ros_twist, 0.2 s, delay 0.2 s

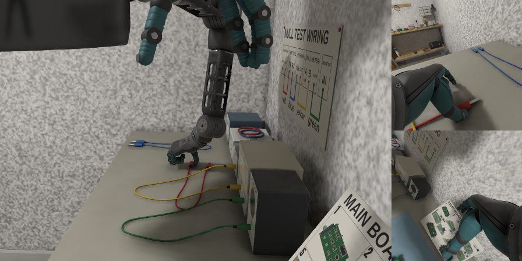R 390 -96 464, 8 -10 -99, 60 80 -3, 96, tips 15 -12 123, 21 106 124, 4 106 125, -13 107 122. L -66 541 15, -18 38 -91, 91 42 0, 47, tips 15 -4 123, 15 -89 124, 7 -44 74, -10 -40 66. Base. Camera 587 -414 495, -51 81 -30, 84 54 2

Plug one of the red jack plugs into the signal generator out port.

right_twist: {linear: {x: 0.000, y: 0.000, z: 0.000}, angular: {x: 0.00, y: 0.00, z: 0.00}}
right_gripper: {position: 0.096}
right_thumb: {thumb_x: 0.000, thumb_y: 0.000, thumb_z: 0.000}
right_index: {index_x: 0.000, index_y: 0.000, index_z: 0.000}
right_middle: {middle_x: 0.000, middle_y: 0.000, middle_z: 0.000}
right_ring: {ring_x: 0.000, ring_y: 0.000, ring_z: 0.000}
left_twist: {linear: {x: 0.029, y: 0.012, z: 0.009}, angular: {x: 0.00, y: 0.00, z: 0.00}}
left_gripper: {position: 0.040}
left_thumb: {thumb_x: 0.003, thumb_y: -0.034, thumb_z: 0.006}
left_index: {index_x: 0.003, index_y: 0.030, index_z: 0.008}
left_middle: {middle_x: 0.000, middle_y: 0.000, middle_z: 0.000}
left_ring: {ring_x: 0.000, ring_y: 0.000, ring_z: 0.000}
cmd_vel: {linear: {x: 0.000, y: 0.000}, angular: {z: 0.00}}
